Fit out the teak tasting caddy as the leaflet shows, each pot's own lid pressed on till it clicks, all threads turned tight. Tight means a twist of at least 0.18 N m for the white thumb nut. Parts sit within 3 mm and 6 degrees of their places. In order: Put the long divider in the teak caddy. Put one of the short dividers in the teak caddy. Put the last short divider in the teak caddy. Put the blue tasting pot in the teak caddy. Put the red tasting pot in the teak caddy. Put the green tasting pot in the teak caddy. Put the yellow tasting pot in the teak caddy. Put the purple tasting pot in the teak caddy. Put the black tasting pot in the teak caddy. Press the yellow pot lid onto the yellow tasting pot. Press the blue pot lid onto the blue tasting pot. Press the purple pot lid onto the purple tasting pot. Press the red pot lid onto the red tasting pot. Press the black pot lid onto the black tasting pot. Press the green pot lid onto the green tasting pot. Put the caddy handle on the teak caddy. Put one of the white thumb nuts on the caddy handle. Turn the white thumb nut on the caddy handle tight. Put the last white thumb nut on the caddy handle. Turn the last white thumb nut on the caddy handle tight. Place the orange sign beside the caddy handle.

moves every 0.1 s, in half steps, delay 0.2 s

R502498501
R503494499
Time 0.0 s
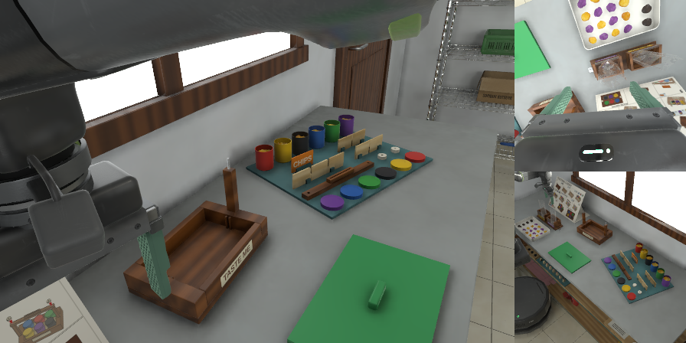C529 R462564298500600500431500428110e538475254

R503484499e500484500
R503468499e500466500
R502454501e500456500
R502444501e503456499
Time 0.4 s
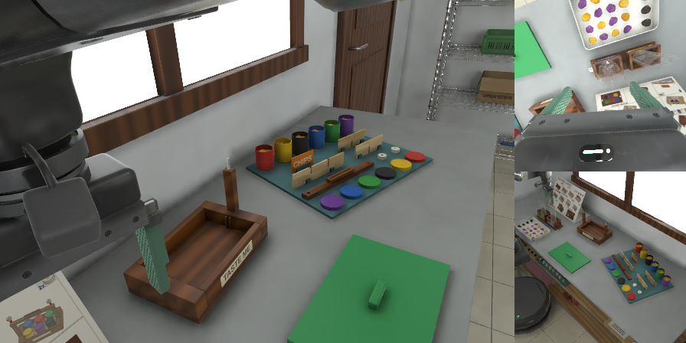C529 R462560298500600500431500428110e538472254

R502450501e503458499
R501456498e500460500
R501462498e500460500
R500460500e500460500
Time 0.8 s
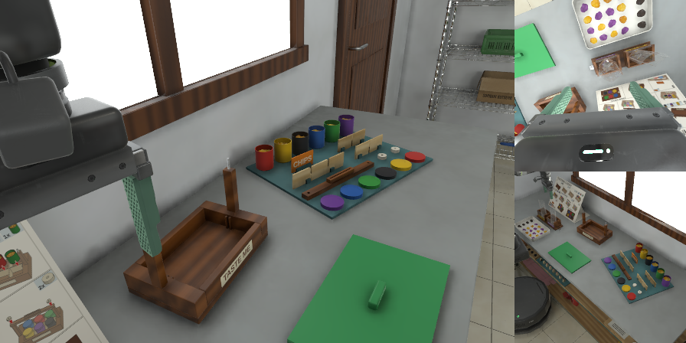C529 R462550298500600500431500428110e538462254

R502460501e500460500
R502462501e500460500
R503472499e497460501
hold
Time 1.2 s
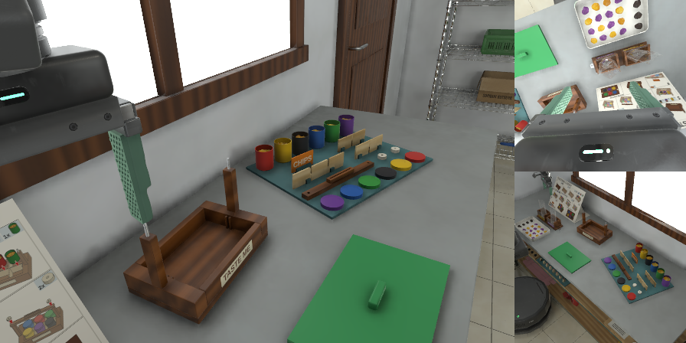C529 R462541298500600500431500428110e538454254

hold
hold
hold
hold
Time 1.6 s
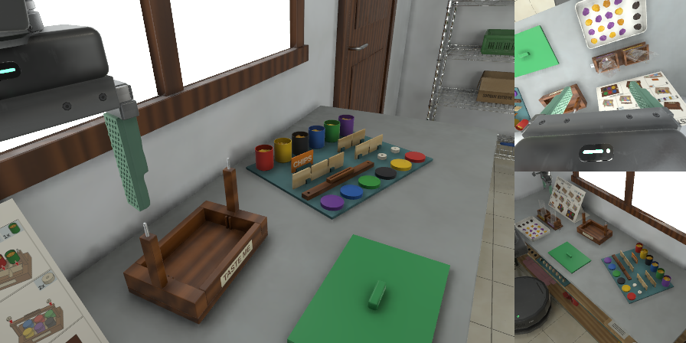C529 R462540298500600500431500428110e537451254

hold
B500496501
B501490502
B502482503
B502474505
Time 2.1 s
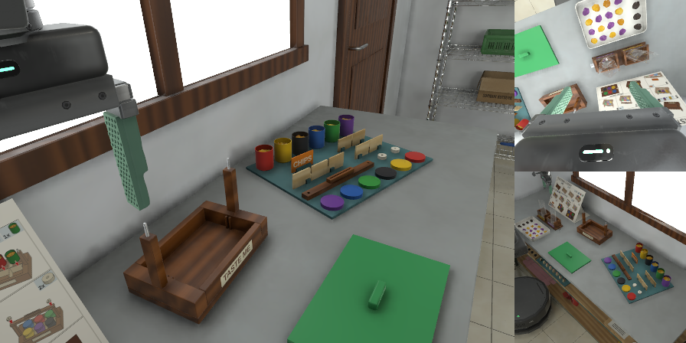C529 R463540299500600500431500428110e539451255

B503466507
B504460508
B504454509
B505449510
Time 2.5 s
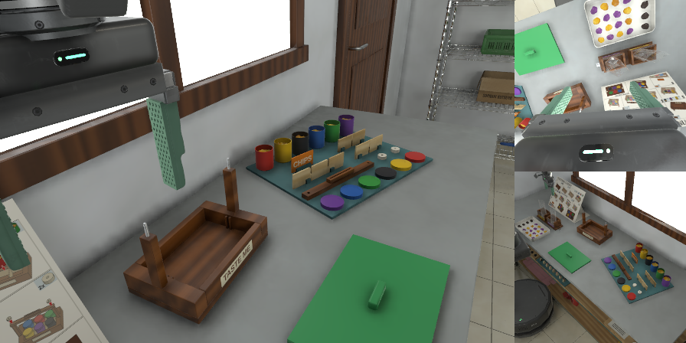C529 R470540308500600500432500427110e547451266

B505444511
B506440511
B506436512
B507433513
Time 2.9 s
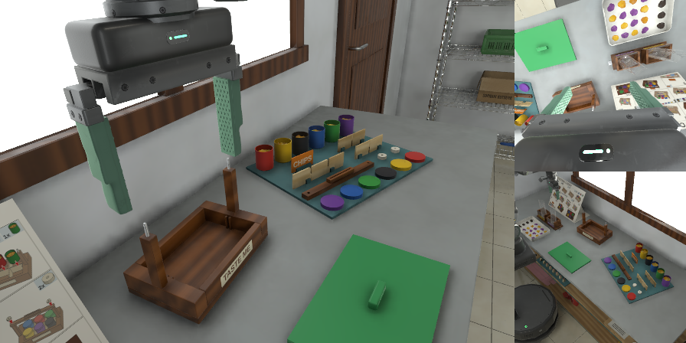C529 R483540323500600500435500424110e561451284

B507430514
B507429514
B507428514
B507429514
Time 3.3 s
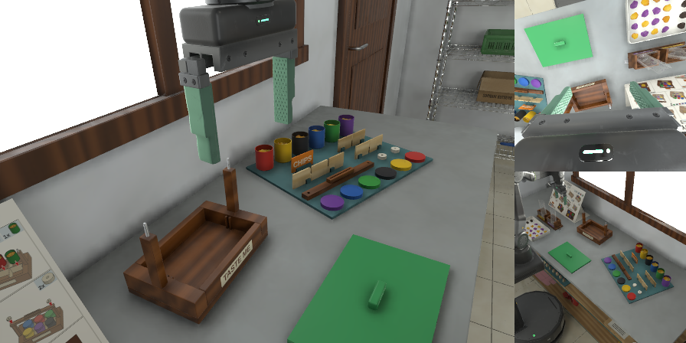C529 R498540344500600500438500422110e577451307

B507430514
B506432513
B506434512
B506438512
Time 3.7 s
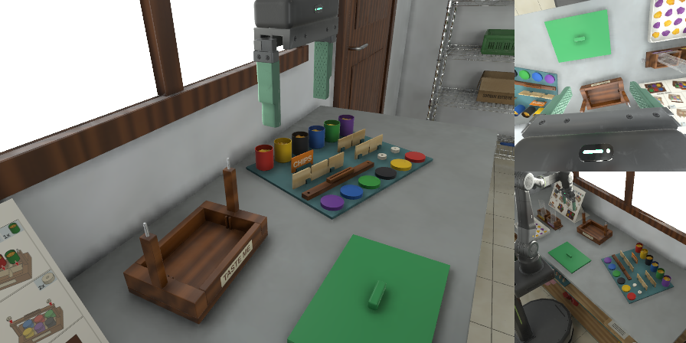C529 R511540362500600500441500420110e589451325

B506442512
B505447511
B504452509
B504458508
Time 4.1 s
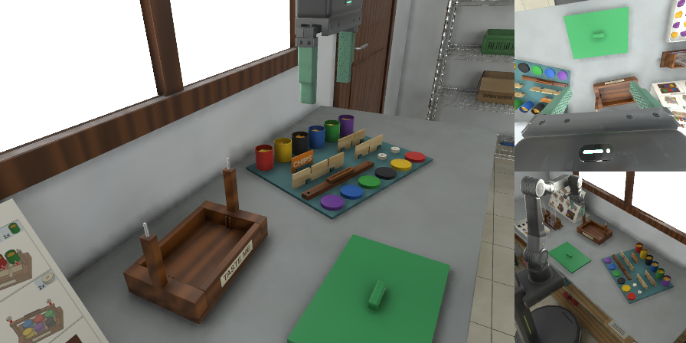C529 R524540383500600500444500417110e606451352

B503465507
B503472505
B502479504
B501486503
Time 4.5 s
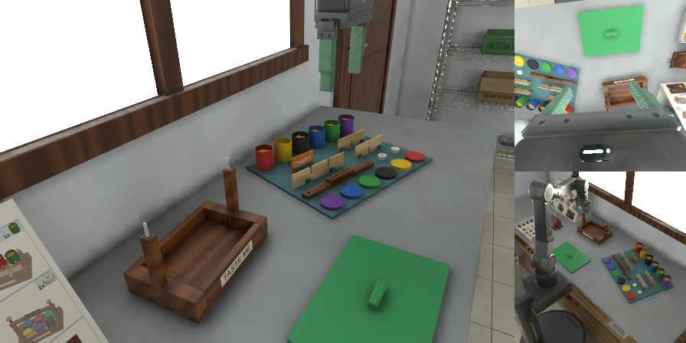C529 R531540395500600500446500416110e613451365

B500494501
hold
hold
hold
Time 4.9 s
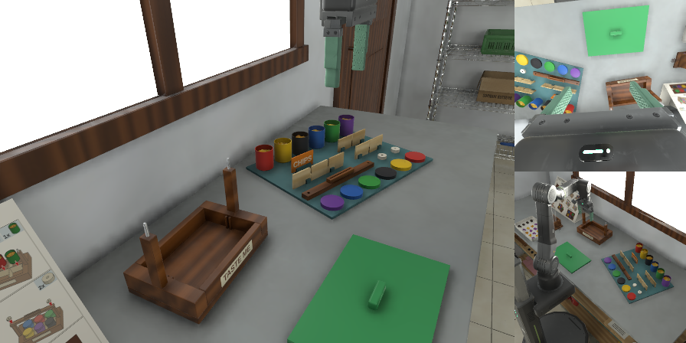C529 R532540397500600500446500416110e615451368

hold
R504500518500492500460
R504504536500482500460
R504524559500472500460
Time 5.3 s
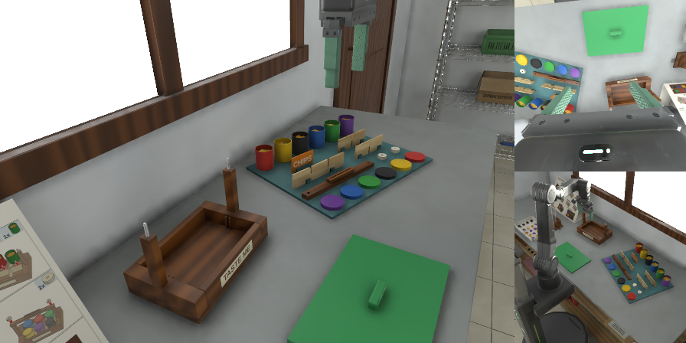C529 R532540398500600500448500415110e615451369

R505548576500466500500
R506566589500462500460
R507574594500460500460
R507580594502460501460
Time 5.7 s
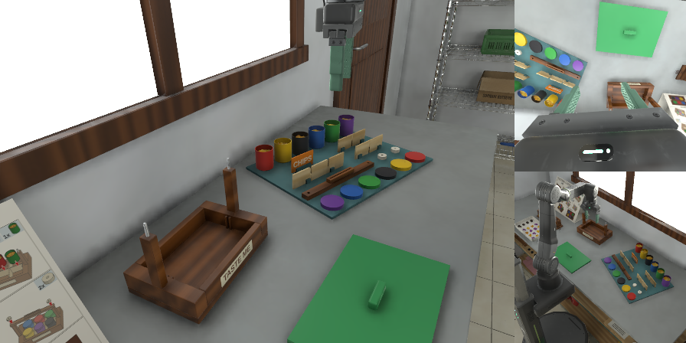C529 R533549414500600499470500405070e608453374

R508582592501460503460
R508584592502460501460
R508584592502462501480
R507586587502462501500
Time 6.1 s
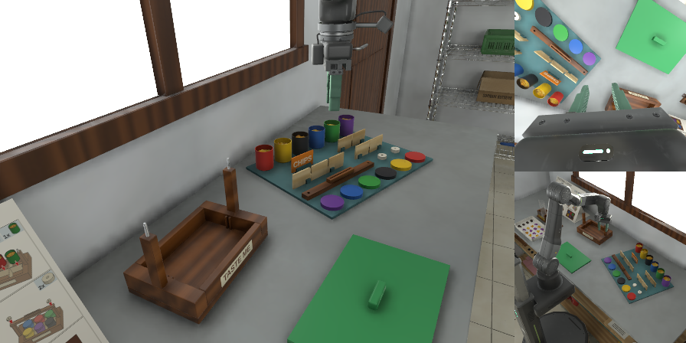C529 R534565431500600499496499400032e599457383

R508586586502462501500
R506586585502464501500
R506588585500464500500
R506590583500464500500
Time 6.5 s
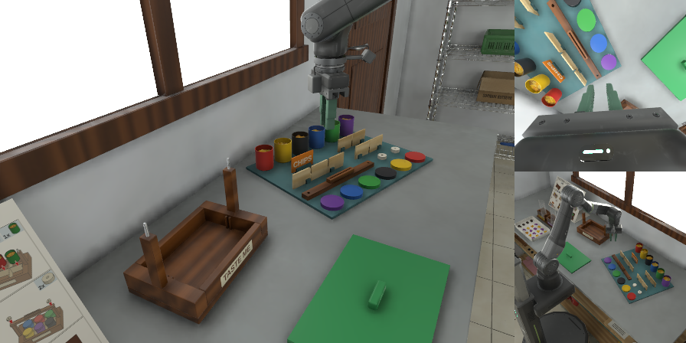C529 R535584451500600500524499403023e588467397

R505590580502464501500
R506588572502464501500
R506582561502468501500
R504564542502478501500
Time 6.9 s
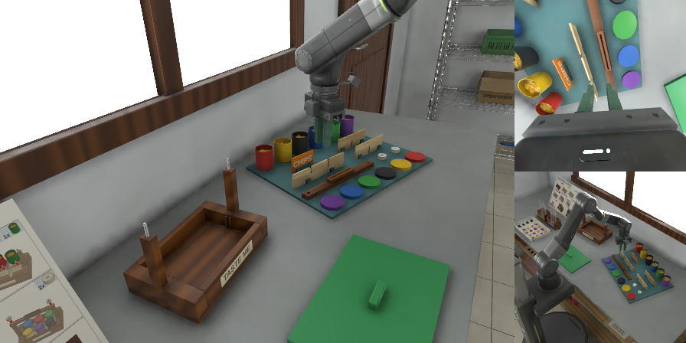C529 R536604469500600499549499413023e579481413

R500546523502488501500
R501524509
hold
hold
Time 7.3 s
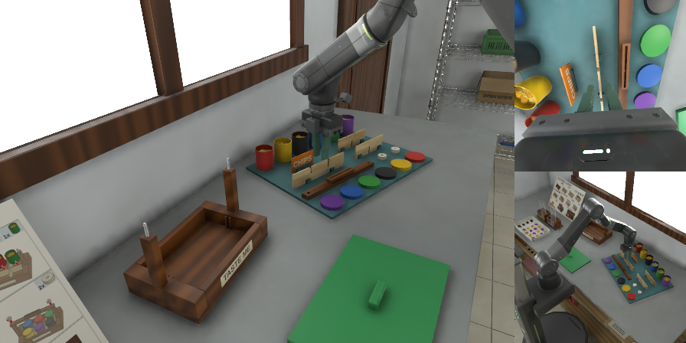C529 R537617477500600500561499421023e574493423

hold
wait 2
R501496498
R501496496
hold
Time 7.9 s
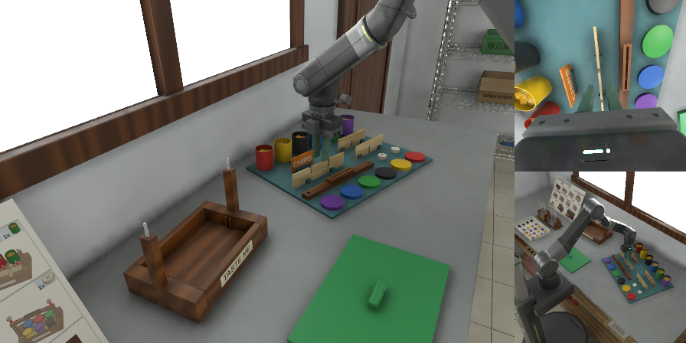C529 R537617477500600500561500421023e574493423

hold
hold
R499514497
R497530497
R497540497
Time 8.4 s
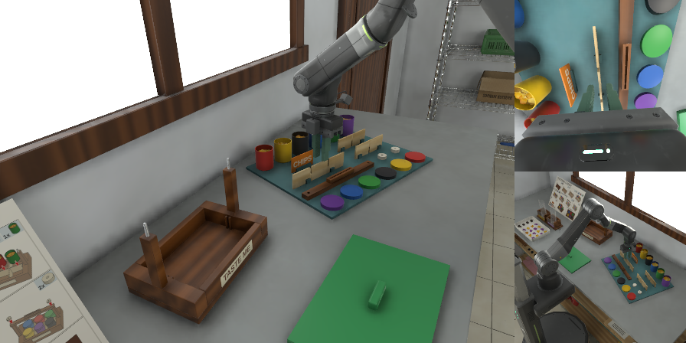C529 R537617477500600500561500421023e574493423

R501540498
R503528499
R503512499
R501502498
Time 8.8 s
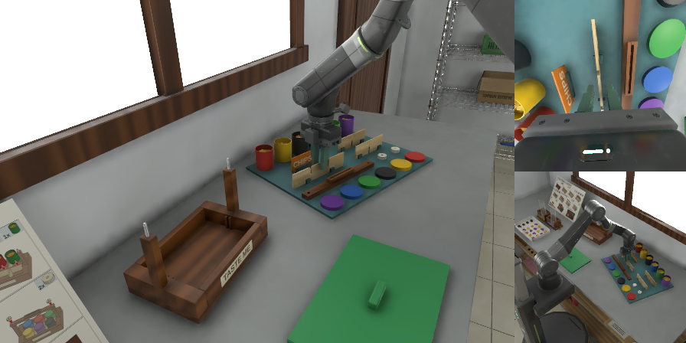C529 R536625477500600500561500421023e571498424

hold
R501498498499500502478
hold
hold
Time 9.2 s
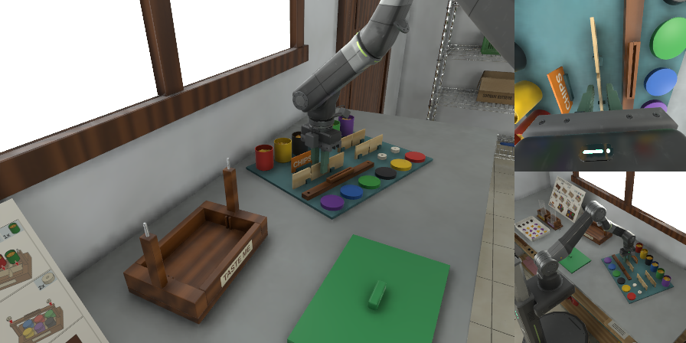C529 R536627477500600500561500421023e571499425

hold
hold
hold
hold
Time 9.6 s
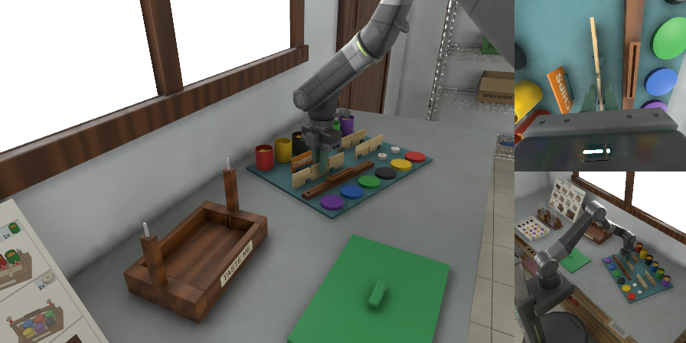C529 R536626477500600500561500421003e571499425

hold
R501478498
R501456498
R501432496
R501416490
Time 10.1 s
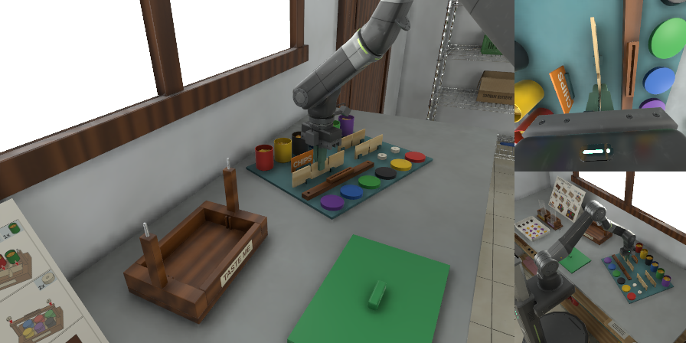C529 R536622477500600500561500421003e572496424

R500400470500498500500
R498394446501494498500
R496398422501492498500
R492406408500492500500
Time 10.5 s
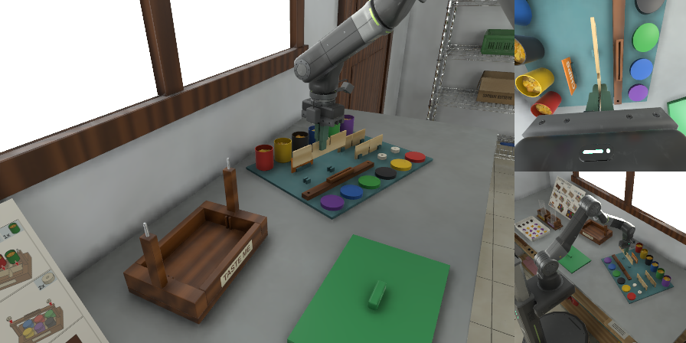C529 R536605473499600500562500422003e577486418

R489416400498492499500
R484422397498490499500
R474430393498488499500
R466434392500488500500
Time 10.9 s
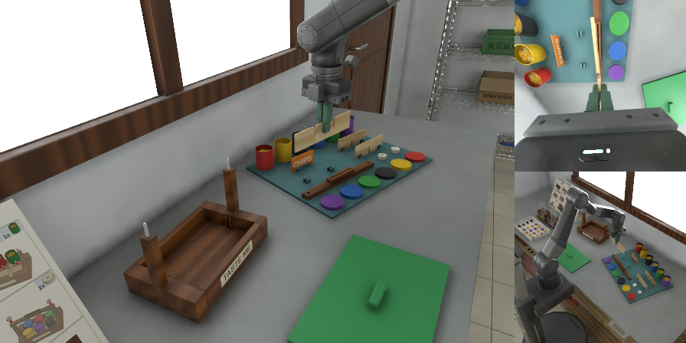C529 R534583450500600500568500426003e586468398

R457440395500488500500
R448446396497488501500
R436454401497488501500
R424460405500488500500
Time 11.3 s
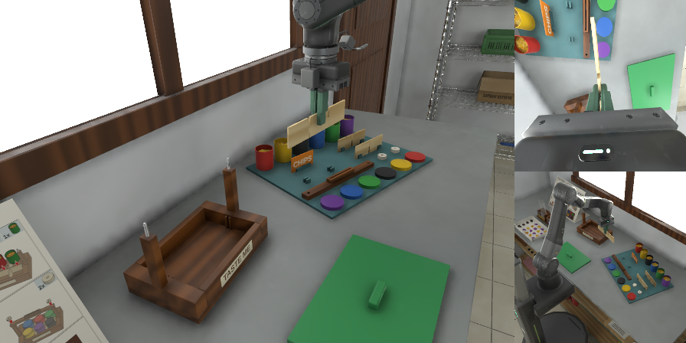C529 R524570427500600500574500433003e590462384

R413472412500488500500
R404484419498486499500
R394500433497486501500
R389516443499488502500
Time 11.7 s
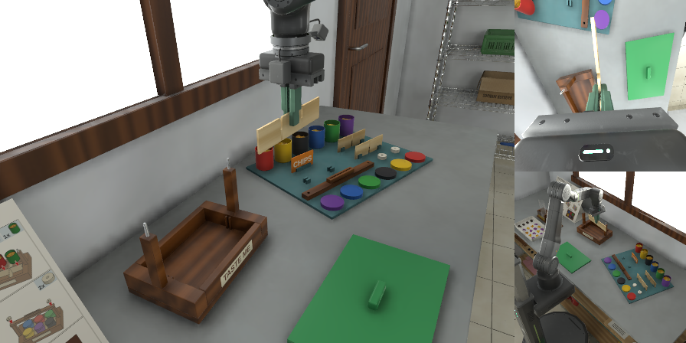C529 R508564410500600500579500439003e586463377

R389534454499488502500
R392550464499488502500
R401570473499490502500
R413588482499492502500
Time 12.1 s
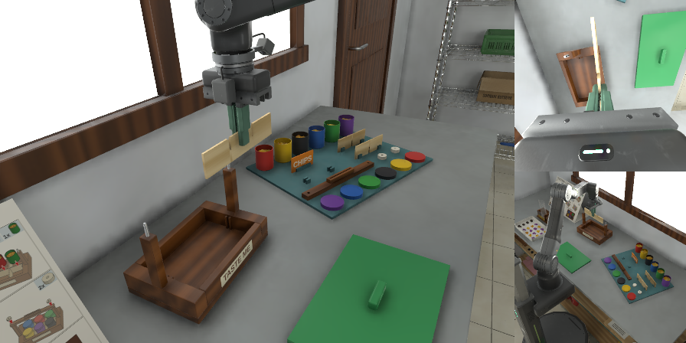C529 R481571397501600500585499448003e564479372

R431604490499494502500
R451614495499494502500
R471614498
R487608502
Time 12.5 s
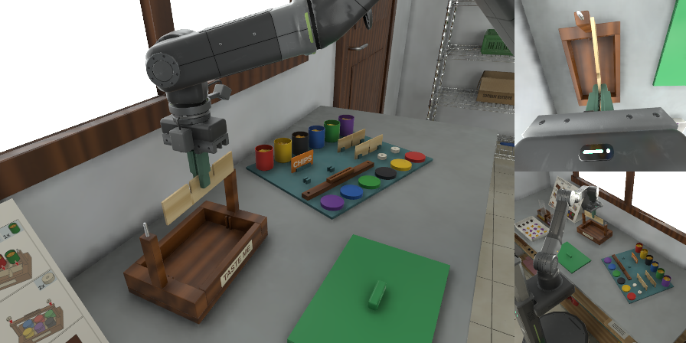C529 R466589394501600499588499452003e551494372

R497584503
R501558503
R504528501
R504508501
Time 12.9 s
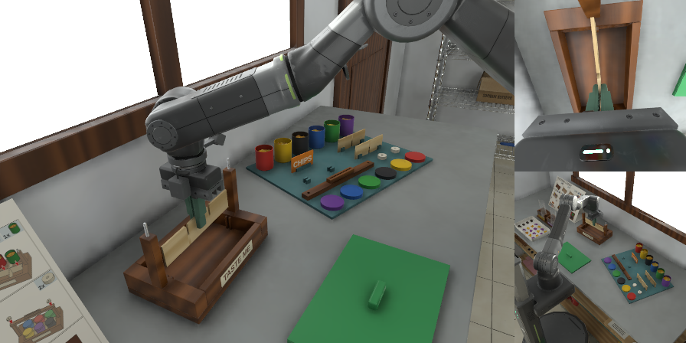C529 R463610394500600499588499453003e543508372

hold
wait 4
R504496501
hold
R503498503
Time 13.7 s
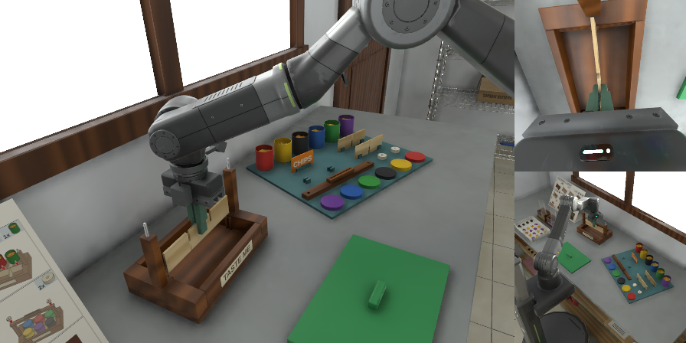C529 R463613394500600499588500453003e542510372

hold
hold
R500498500
R498500499497500503500
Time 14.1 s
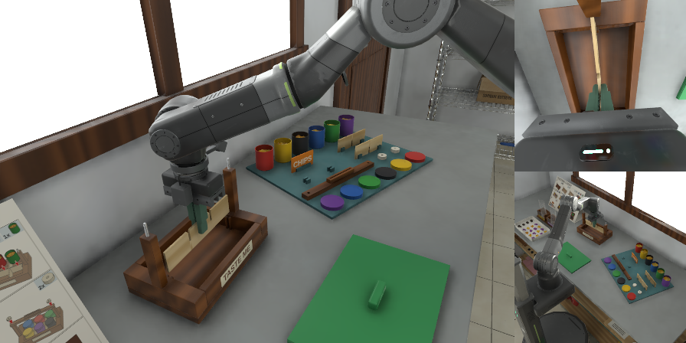C529 R463613394500600499588500453003e542510372

R497504501
R499506502
R502506501
R505502504
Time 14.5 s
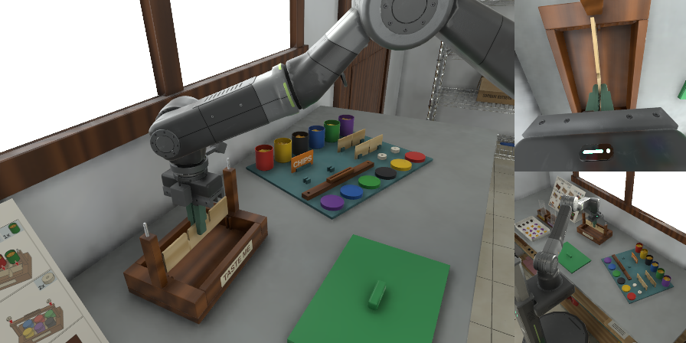C529 R462614394499600498588500453003e542511373

R505502504
R503504503504500499500
R502508501505500498500
R502506501
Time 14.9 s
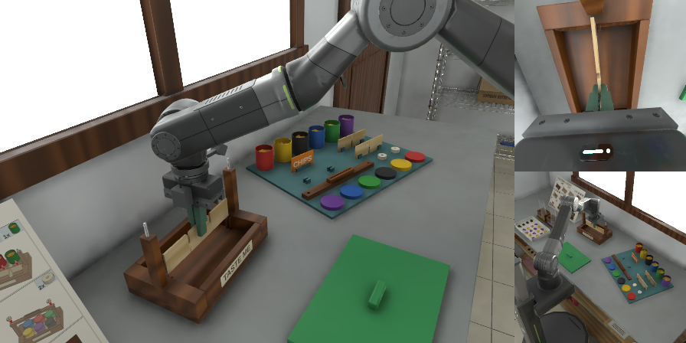C529 R462615394499600498588500453003e541511373

R504504499
R508504496
R510504495
R512504496
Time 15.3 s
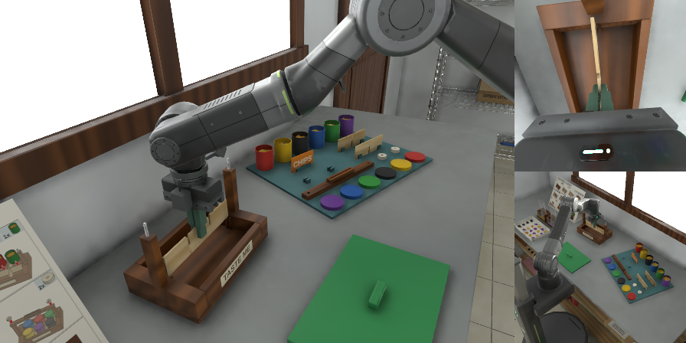C529 R462616394499600500588501453003e541512372

hold
R504502499
R502504501
R502508501
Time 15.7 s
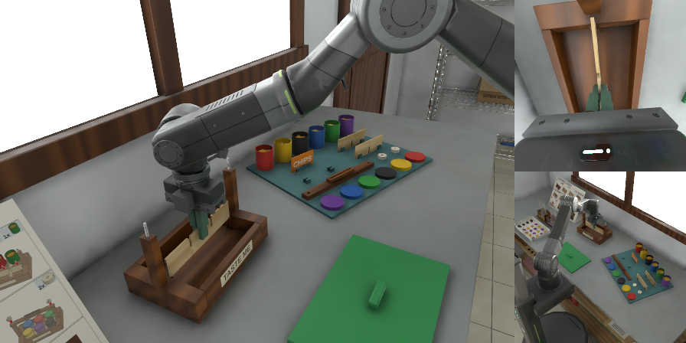C529 R463616394499600500588501453003e541512372

R502508501
R502508501
R502508501
R502510501
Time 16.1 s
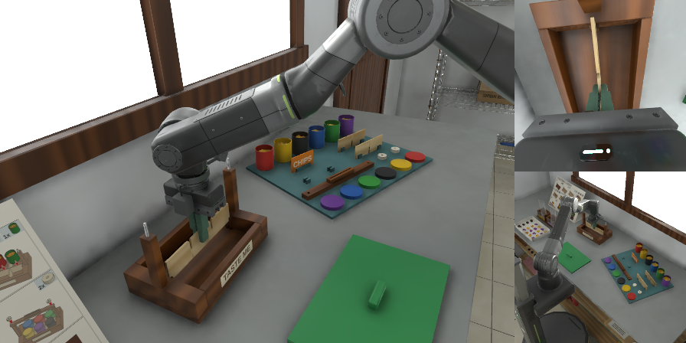C529 R463618394500600500588500453003e541513372

R502510501
R502508501
R502508501
R502508501
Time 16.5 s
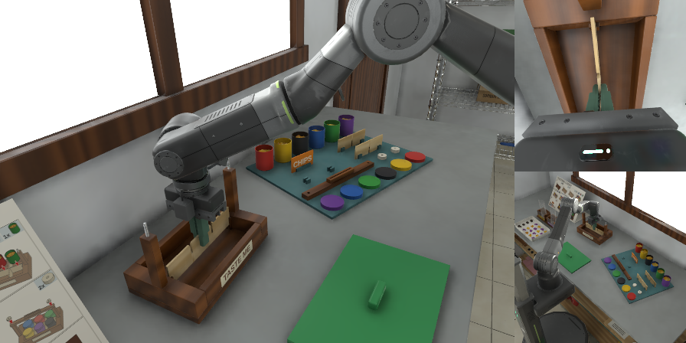C529 R463621394500600500588500453003e540515372

R502510501
R504510499
R504510499
hold
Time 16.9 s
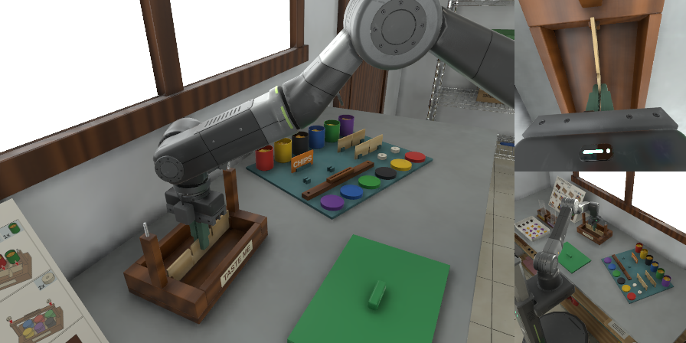C529 R463623394500600500588500453003e539516372

R502500501
hold
hold
R502500501500500500513
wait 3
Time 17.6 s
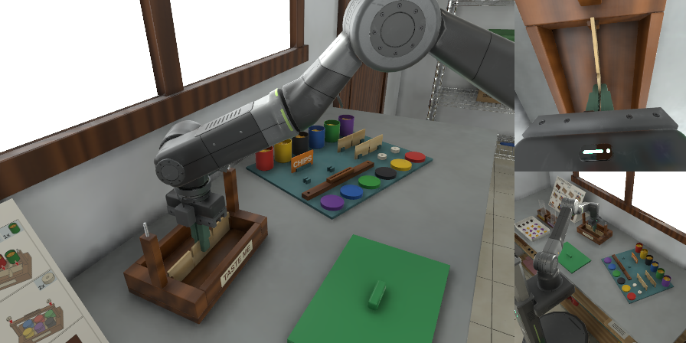C529 R463624394500600500588500453003e539517372

hold
hold
hold
hold
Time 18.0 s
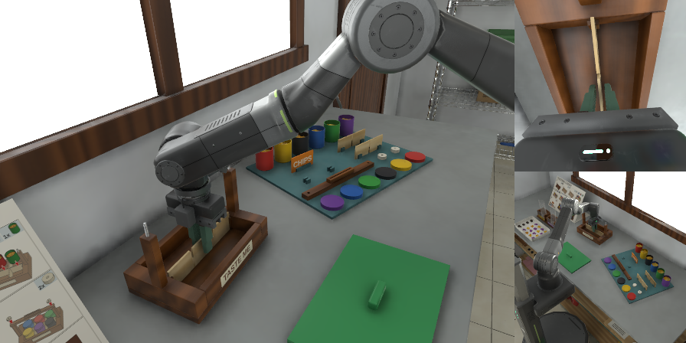C529 R463625394500600500588500453016e539517372

hold
hold
R502474501
R504448501
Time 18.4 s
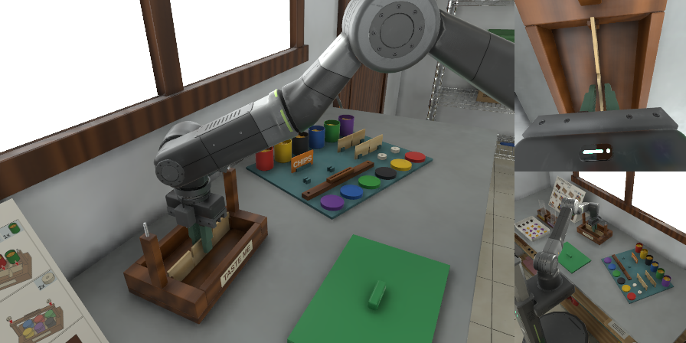C529 R463624394500600500588500453016e539517372

R516430508
R533428516500502500500
R562432535500506500500
R592444552500510500506
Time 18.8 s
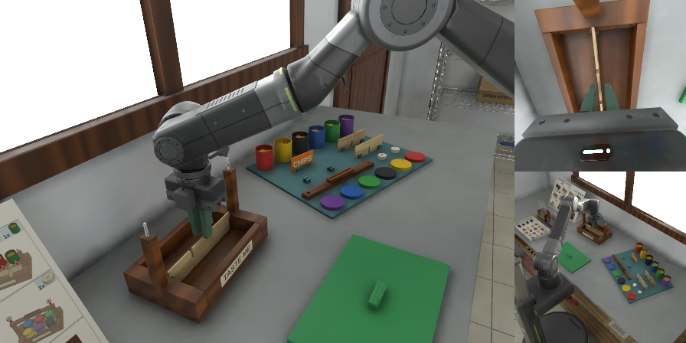C529 R466612396500600500588500453016e544507373

R609458564500510500500
R613470570500510500500
R612480574500510500500
R611486576501510498500
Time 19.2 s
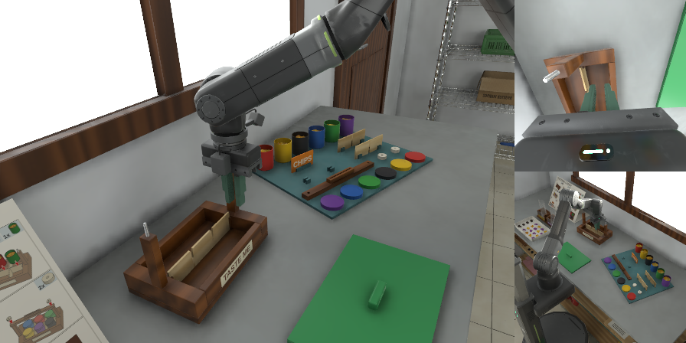C529 R487602409499600500584501446017e556488380

R610490579501510498500
R608494583500510500500
R607498587500510500500
R604502588501510498500
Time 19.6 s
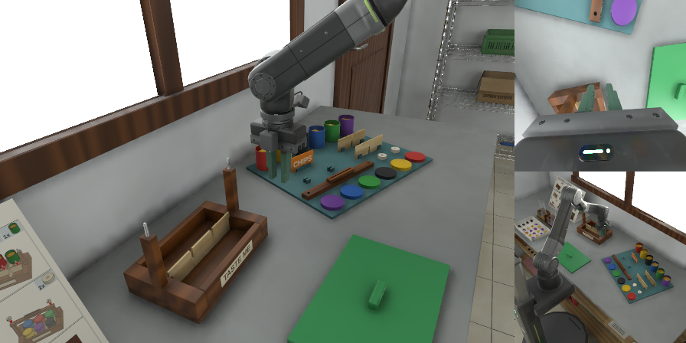C529 R508600424499600500581500441022e565480386

R599504591501510498500
R596506594501510498500
R593508597500508500500
R592510599500508500500
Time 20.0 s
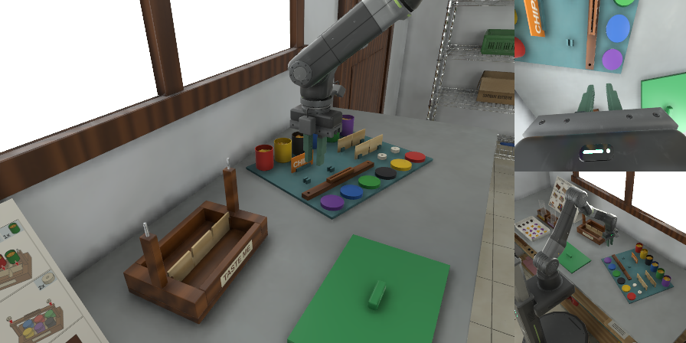C529 R532601446500600500575500434022e577475401

R590512600501510498500
R585514602503510499500
R582516604502510501500
R579518605500510500500
